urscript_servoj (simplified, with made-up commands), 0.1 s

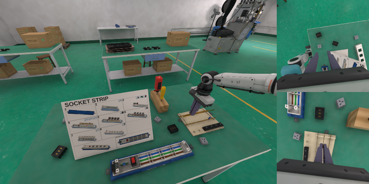R joints 99 61 -121 77 -80 68 -78, 494 -463 882, 1 0 -100, 100 1 1, 5. L joints 116 75 -92 119 108 -107 -43, 349 340 1107, 0 0 -100, 100 1 0, 40. Torso joints 406. Base. Camera 154 -21 1388, 77 -19 -61, -24 -97 0
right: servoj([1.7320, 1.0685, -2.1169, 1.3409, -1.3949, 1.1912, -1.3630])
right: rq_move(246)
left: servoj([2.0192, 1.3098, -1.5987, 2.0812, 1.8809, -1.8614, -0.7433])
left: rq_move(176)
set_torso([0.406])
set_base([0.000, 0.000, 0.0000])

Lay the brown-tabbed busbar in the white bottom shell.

right: servoj([1.7926, 1.1025, -2.1108, 1.4846, -1.4360, 1.2404, -1.2488])
right: rq_move(255)
set_base([0.000, 0.000, 0.0004])
